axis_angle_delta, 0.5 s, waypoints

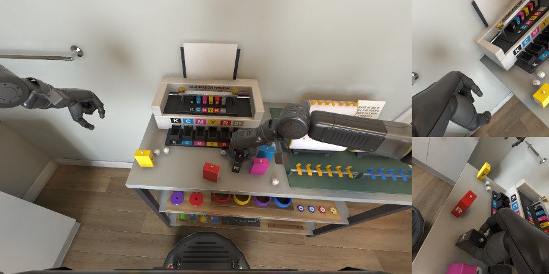R 382 -114 70, 0 0 -100, 27 96 0, 13, tips 15 26 124, 15 64 125, 7 44 72, -10 40 64, -21 39 57. L 441 343 192, 0 -1 -100, -96 27 -1, 21, tips 15 -22 124, 15 -72 126, 7 -44 74, -10 -40 66, -21 -39 59. Base. Head 0 50. Camera 80 1 562, 62 0 -78, 0 -100 0

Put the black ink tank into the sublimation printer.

right position: 1.8 2.9 4.4; rotation: 0.00 0.00 1.00 3.2; gripper: 0.0; thumb: 0.2 1.9 -0.5; index: 0.3 -1.7 -0.5; middle: 0.0 0.0 -0.6; ring: 0.0 0.0 -0.5; little: 0.0 0.0 -0.3
left position: -0.1 -0.1 0.0; gripper: 2.1; thumb: 0.0 0.0 0.0; index: 0.0 0.0 0.0; middle: 0.0 0.0 0.0; ring: 0.0 0.0 0.0; little: 0.0 0.0 0.0
